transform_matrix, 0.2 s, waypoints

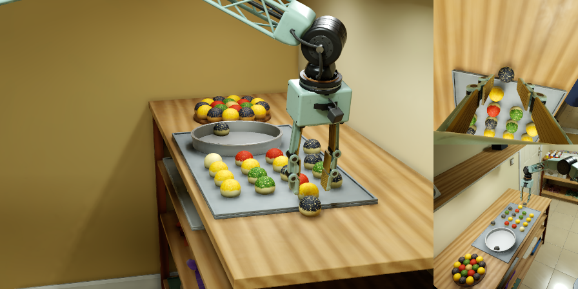R 1016 -332 86, 0 23 -97, -100 -5 -1, 63. Base. Camera 521 -1830 630, 18 94 -28, 98 -19 -2
matrix: 0.054 -0.999 0.000 1.016 -0.973 -0.053 0.225 -0.332 -0.225 -0.012 -0.974 0.086; gripper: 0.063
base: 0.000 0.000 0.000

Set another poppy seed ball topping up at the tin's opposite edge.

matrix: 0.054 -0.999 0.003 1.016 -0.973 -0.052 0.224 -0.331 -0.224 -0.015 -0.975 0.053
